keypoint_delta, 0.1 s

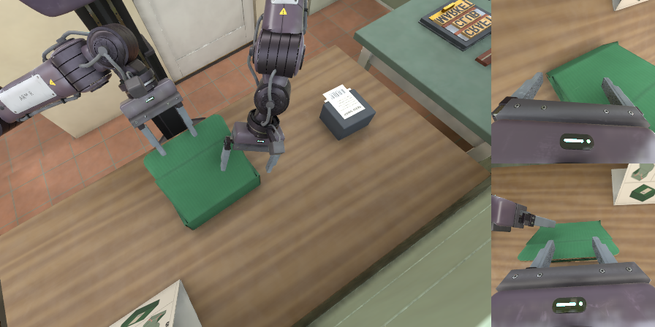R -197 462 272, 31 83 -47, -82 -1 -57, 70. L -51 570 250, -32 88 -34, -93 -37 -8, 110. Base. Camera 732, -9 91 41, 100 9 0

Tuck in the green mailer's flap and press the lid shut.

R506518517500502506501504505 L465506464498506519498505517 B500500500
